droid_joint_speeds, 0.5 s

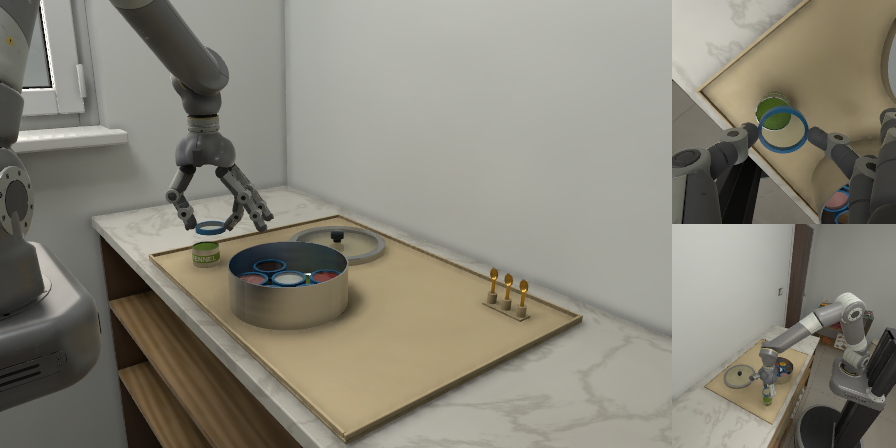R joints -53 29 -21 105 -3 57 53, 488 316 962, 1 -1 -100, 75 -66 1, 54, tips 0 -41 176, 30 110 169, 0 37 178, -30 106 170. Torso joints 762. Base. Camera 25 -630 1300, 61 73 -32, 77 -64 1

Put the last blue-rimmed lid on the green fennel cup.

[-0.04, 0.09, 0.02, 0.01, 0.07, -0.10, 0.12, 0.74, 0.000, 0.000, 0.000, 0.000, 0.000, 0.000, 0.000, 0.000, 0.000, 0.000, 0.000, 0.000, 0.000, 0.000, 0.000, 0.000]
